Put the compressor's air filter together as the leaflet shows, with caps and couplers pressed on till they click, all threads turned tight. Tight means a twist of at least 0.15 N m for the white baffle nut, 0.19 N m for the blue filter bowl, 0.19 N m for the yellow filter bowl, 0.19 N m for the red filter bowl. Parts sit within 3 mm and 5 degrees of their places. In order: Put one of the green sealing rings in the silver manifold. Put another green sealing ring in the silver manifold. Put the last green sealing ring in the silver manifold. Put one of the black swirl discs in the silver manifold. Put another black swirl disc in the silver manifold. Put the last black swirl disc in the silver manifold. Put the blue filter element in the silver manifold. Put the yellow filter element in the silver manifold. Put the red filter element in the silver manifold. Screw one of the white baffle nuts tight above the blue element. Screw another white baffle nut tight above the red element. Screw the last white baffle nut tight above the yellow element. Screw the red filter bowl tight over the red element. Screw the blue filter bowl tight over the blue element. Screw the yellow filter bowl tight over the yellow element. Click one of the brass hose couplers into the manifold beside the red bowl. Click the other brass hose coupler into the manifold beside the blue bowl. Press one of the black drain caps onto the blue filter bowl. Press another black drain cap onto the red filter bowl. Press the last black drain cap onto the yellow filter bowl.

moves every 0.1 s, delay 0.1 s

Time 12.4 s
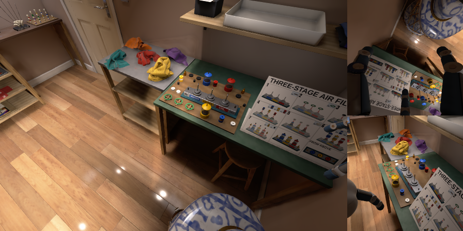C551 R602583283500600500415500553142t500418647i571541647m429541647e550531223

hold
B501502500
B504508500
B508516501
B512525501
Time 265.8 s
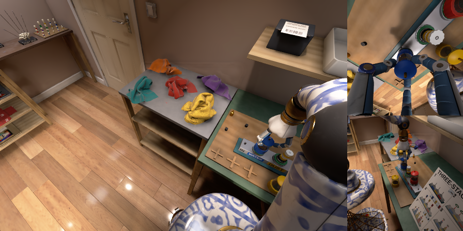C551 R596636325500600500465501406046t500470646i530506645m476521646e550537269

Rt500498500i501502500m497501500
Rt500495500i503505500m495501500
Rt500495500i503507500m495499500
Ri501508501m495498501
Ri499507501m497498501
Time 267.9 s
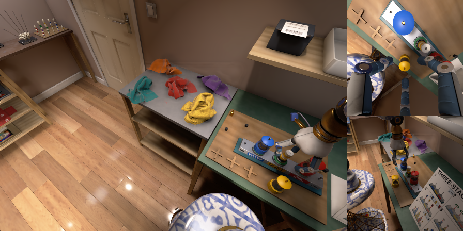C551 R601624301500600501598500478061t500462647i533519647m467520647e553531244

R506511476499449500500
R506523477499452500500
R505532480499458500500
R503527487499471500500
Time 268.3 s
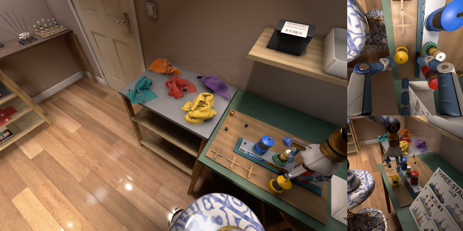C551 R604631291500600500586500550061t500462647i533519647m467520647e553531240

R502517493500485500500
R501507497500494500500
R500502499
hold
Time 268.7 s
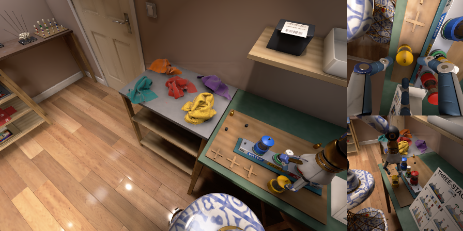C551 R604638288500600500574500568061t500462647i533519647m467520647e554531243

hold
hold
R499512500
R498525500
R498527501
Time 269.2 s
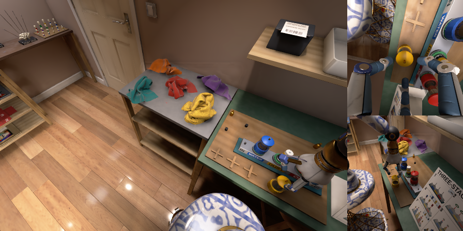C551 R604640288500600500574500568061t500462647i533519647m467520647e554531245

R498522500e501504520
R498513499
R499505500
hold
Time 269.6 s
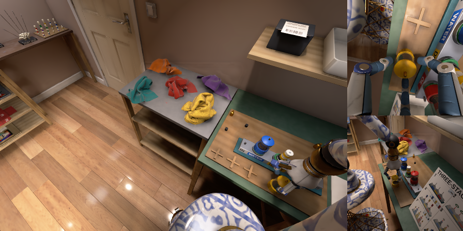C551 R603649288500600500574500568061t500462647i533519647m467520647e555532252

hold
R500500500t500504500i498499500m503498500
Rt500506500i496498500m505497500
Rt500506500
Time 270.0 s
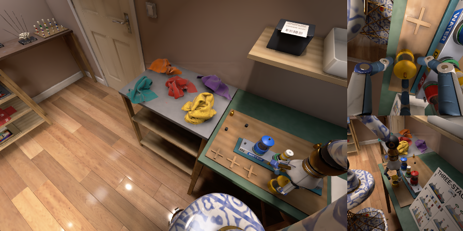C551 R603650288500600500574500568058t500464647i533519647m468519647e555532253

Rt500506500i496498500m505497500
Ri496498500m504497500
Ri496498500
Rt500504499i496498499m505497499
Rt500509497i490494497m511494496
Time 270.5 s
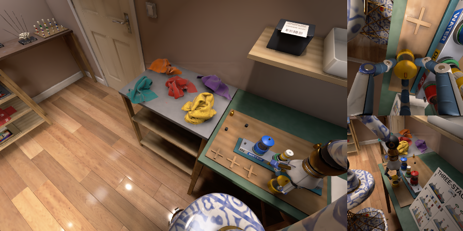C551 R603650288500600500574500568046t500470647i528516647m473516647e555532253

Rt500513495i486492494m515491493
Rt500511496i488493495m513492494
Rt500509497i490494496m510493496
R500499500t500510497i489493496m511493496
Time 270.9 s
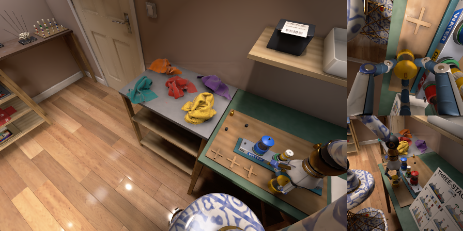C551 R603650288500600500574500568043t500472646i527516646m475515646e555532253

R500495501500498500500t500511496i487492495m513492495
R501488502500495500500
R503474507500484500500
R505461512500471500500
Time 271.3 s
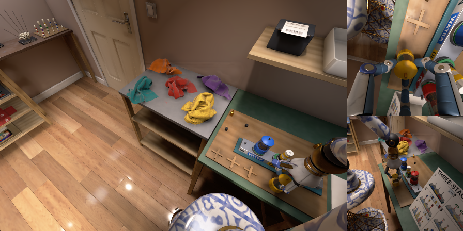C551 R603646289500600500569500572043t500472646i527515646m475515646e555532251

R507453516500460500500
R509451519500453500500
R510453521500450500500
R509460521499449500500
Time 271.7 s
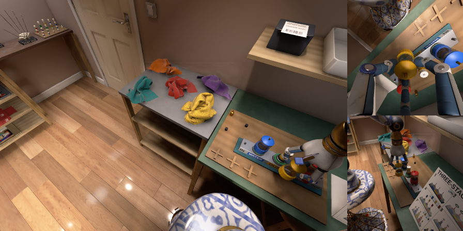C551 R607625296500600500514500599043t500472646i527516646m475515646e554531244

R509474521499448500500
R509487521500448501500
R509496521500449501500
R509500520500450500500
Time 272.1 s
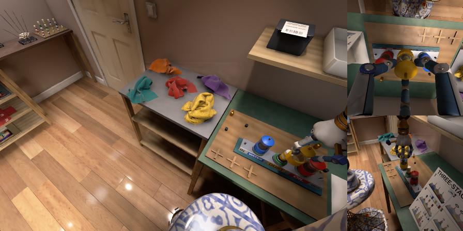C551 R611615305500600500440500580043t500472646i527516646m475515646e555532250

R509500519500453500500
R508501516501459500500e504505517
R505504510501472500500
R502506505500486500500
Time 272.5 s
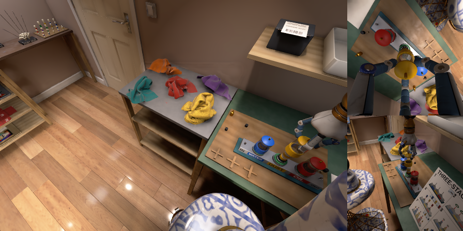C551 R614616312500600500404500526043t500472646i527516646m475515646e557534258

R501504502500494500500
hold
R500500500501500499500
hold
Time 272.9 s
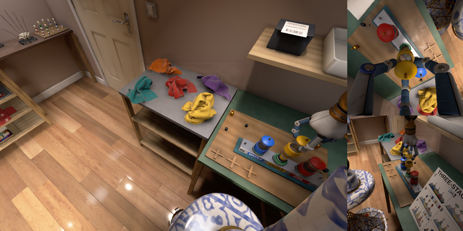C551 R614617313500600500402500518043t500472646i527516646m475515646e558535261

hold
hold
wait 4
R499504498
R499511497
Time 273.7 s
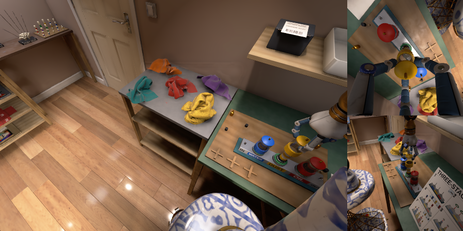C551 R615617313500600500402500518043t500472646i527516646m475515646e557535260

R499519498
R500525499
R500527499
R500524499
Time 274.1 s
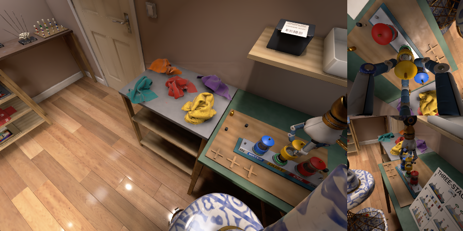C551 R614625313500600500402500518043t500472646i527516646m475515646e558535262

R500518500
R500512500
R500506500
R500504500
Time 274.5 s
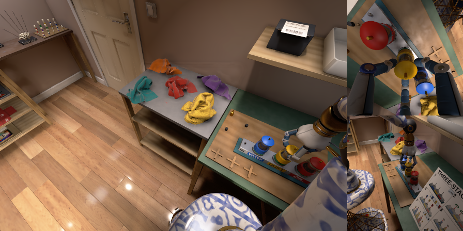C551 R614634313500600500402500518043t500472646i527516646m475515646e559537265

hold
hold
R499500499500524500500i486492495m514492494
R499500499500548500500
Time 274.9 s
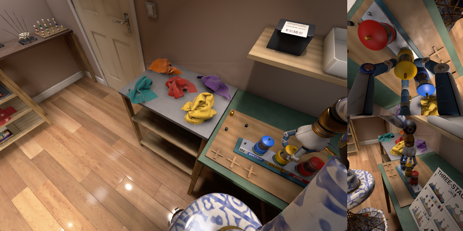C551 R614635313500600501402500518043t500472646i526515646m474515646e559537265

R499500499500556500500e493502508
R499499499500556501500t500512496m515492494
R499499499500556500500
R499499499500556500500
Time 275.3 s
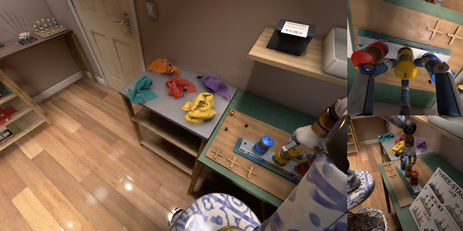C551 R614635313500600500442500582043t500472646i526515646m474515646e557537267

R498499500500556500500e491503509
R498499500500556500500
R498499500500556500500t500511496m514491494
R499499500500556500500t500510497i487492495m513492495
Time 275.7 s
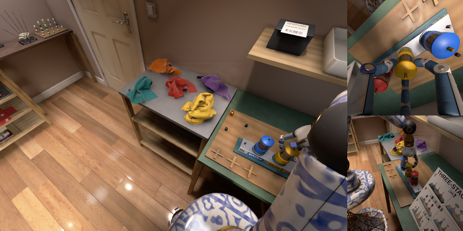C551 R614635313500600500524500597043t500472646i526516646m474515646e553538271

R499499501500556500500e488506513
R499499501500556499500
R499499501500555499500t500509497i489493496m512492496
R499499500501555500500m511493496e487509515
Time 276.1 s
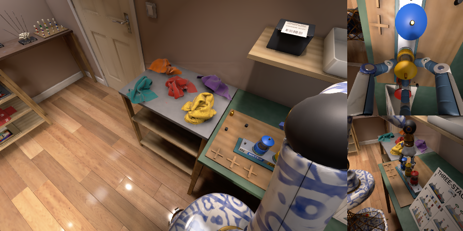C551 R613635313500600500589500546043t500472647i526516646m474515646e549541276

R499499500501556500500t500508497i490493496
R499499501500556499500t500507497i491494496m510494496
R500499501500556499500t500506498m509493497
R500499500500556500500i490494496m509493496e486517522
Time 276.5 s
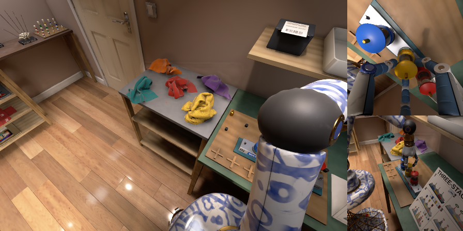C551 R613635313500600500593500464044t500472646i527516646m474516647e543545283

R500499500501555500500t500509497i486492495m512490495
R500500500500556499500t500511496i485492494m513490494
R501499500500556499500t500510496
R501499500500555500500m511492495e491522520
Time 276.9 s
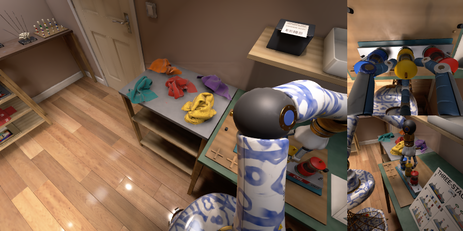C551 R613635313500600500534500406043t500472646i527515646m475515646e537553292

R501500499501556500500i486493495
R501500499500552499500
R500499499500532500500t500512496i484492494m514490494
R500499499500511500500t500513496
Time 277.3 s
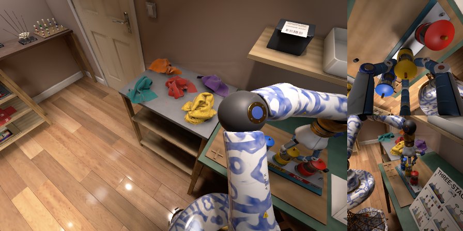C551 R614635313500600500454500411043t500471646i527515646m475515646e534562300

hold
Rm515491494
Rt500510497i488494496m511493496
Rt500503499i496498499m504498499
R500500500t500499500i501500500m499500500
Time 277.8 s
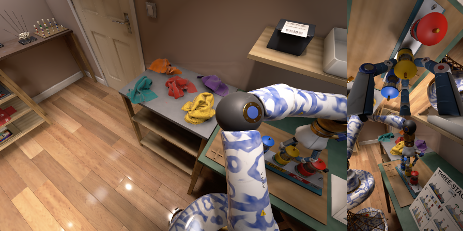C551 R614635313500600500446500416044t500470647i527515646m474515646e534563301

Rt500499500i501501500m499501500
Rt500498500i501501500m499501500
Rt500498500i502501500m498501500
Rt500494500i504503500m495503500
hold
Ri502501500m497502500
hold
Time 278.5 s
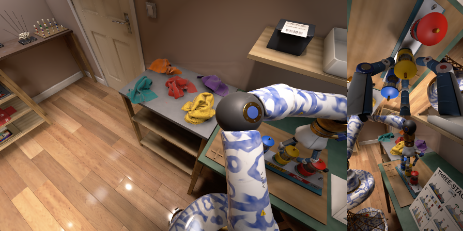C551 R614635313500600500446500416056t500464647i531518646m469518647e534563301

R500499500500496500500
R500499500500476500500e502492494
R499499499500455500500
R499499499500446500500
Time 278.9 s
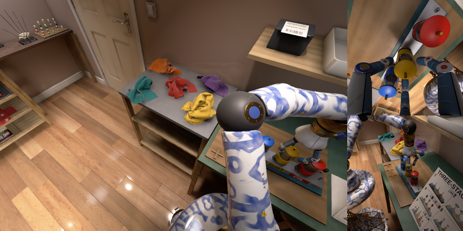C551 R614635313500600500459500409058t500463647i532518646m468518647e534562300

R500499500499445500500
R501499501499444500500e510482482
R500499500500444501500
R499500500500444501500
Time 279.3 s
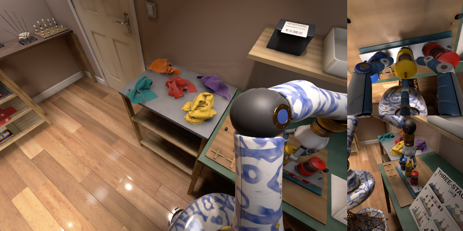C551 R614635313500600500540500409058t500463647i532518646m468518647e538552292

R500500500500444500500
R500500500500444500500e512486483
R500499500500444500500
R500499500499444500500
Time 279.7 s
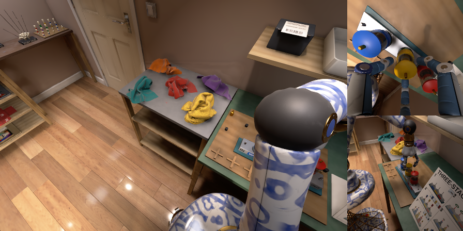C551 R614635313500600500596500470058t500463647i532518646m468518647e544545283

R500500500499444500500
R500500500500445501500
R500499500500444501500e511494488
R501499500500444500500
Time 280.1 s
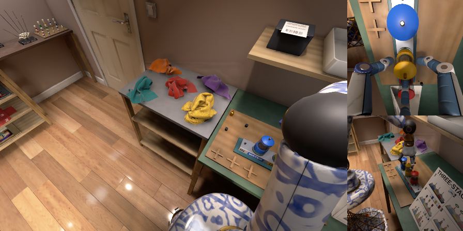C551 R614635313500600500585500553058t500463647i532518646m468518647e550540275

R500500500500444500500
R500500499500445501500
R500500500499445500500
R500500500500444500500e506498495
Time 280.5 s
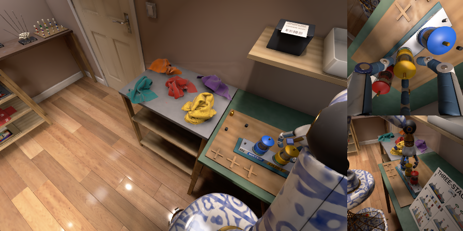C551 R614635313500600500516500599058t500463647i532518646m468518647e554538270

R500500500500444501500
R500501499500444500500
R501500499500444500500
R500500499500444500500
